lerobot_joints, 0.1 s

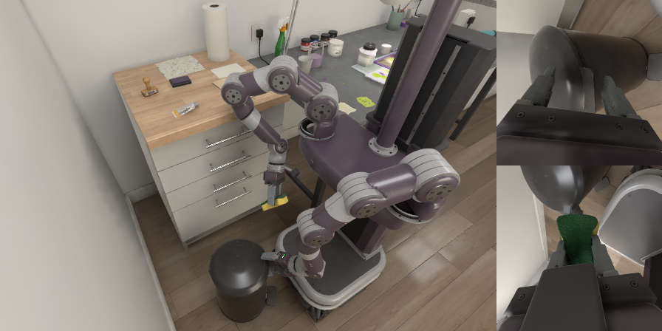R joints 40 57 44 121 -46 -49 53, 233 -176 578, 32 44 -84, -77 -39 -50, 39. L joints -25 110 22 65 -29 -64 80, 328 -42 367, 39 -66 -65, -33 55 -76, 74. Torso joints 544. Camera 651 356 1455, -35 -61 -71, -86 51 -1
{"right_j1.pos": 40.3, "right_j2.pos": 56.6, "right_j3.pos": 43.5, "right_j4.pos": 121.2, "right_j5.pos": -46.1, "right_j6.pos": -49.2, "right_j7.pos": 52.7, "right_grip.pos": 42, "left_j1.pos": -24.6, "left_j2.pos": 109.9, "left_j3.pos": 22.2, "left_j4.pos": 64.5, "left_j5.pos": -29.3, "left_j6.pos": -64.0, "left_j7.pos": 79.8, "left_grip.pos": 79, "t1.pos": 543.6}

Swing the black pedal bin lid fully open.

{"right_j1.pos": 40.4, "right_j2.pos": 56.6, "right_j3.pos": 43.5, "right_j4.pos": 121.1, "right_j5.pos": -46.2, "right_j6.pos": -49.2, "right_j7.pos": 52.7, "right_grip.pos": 39, "left_j1.pos": -25.5, "left_j2.pos": 106.7, "left_j3.pos": 23.3, "left_j4.pos": 67.3, "left_j5.pos": -28.2, "left_j6.pos": -64.4, "left_j7.pos": 79.5, "left_grip.pos": 79, "t1.pos": 543.7}
